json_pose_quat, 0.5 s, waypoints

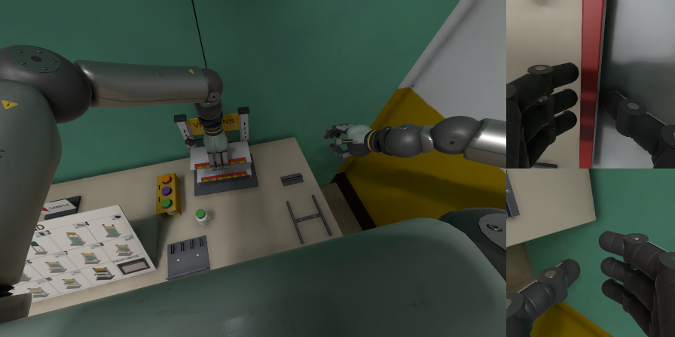R 482 -388 282, 68 15 -72, 73 -7 68, 16, tips 0 -18 145, 23 16 147, 0 16 147, -23 16 147. L 543 8 197, -15 2 -99, 99 -9 -15, 20, tips 0 19 144, 23 -19 146, 0 -19 146, -23 -18 146. Base. Camera 123 -19 785, 52 -12 -84, -23 -97 0
{"right": {"position": [0.482, -0.388, 0.282], "rotation": [0.198, 0.658, 0.653, 0.318], "gripper": 0.016, "thumb": [0.000, -0.018, 0.145], "index": [0.023, 0.016, 0.147], "middle": [0.000, 0.016, 0.147], "ring": [-0.023, 0.016, 0.147]}, "left": {"position": [0.543, 0.008, 0.197], "rotation": [0.055, -0.736, -0.673, 0.049], "gripper": 0.020, "thumb": [0.000, 0.019, 0.144], "index": [0.023, -0.019, 0.146], "middle": [0.000, -0.019, 0.146], "ring": [-0.023, -0.018, 0.146]}, "base": [0.000, 0.000, 0.000]}

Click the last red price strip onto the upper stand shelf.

{"right": {"position": [0.481, -0.388, 0.282], "index": [0.023, 0.016, 0.146], "middle": [0.000, 0.016, 0.146], "ring": [-0.023, 0.016, 0.146]}, "left": {"position": [0.543, 0.008, 0.212], "gripper": 0.025, "thumb": [0.000, 0.023, 0.144], "index": [0.023, -0.020, 0.147], "middle": [0.000, -0.020, 0.146], "ring": [-0.023, -0.021, 0.146]}}
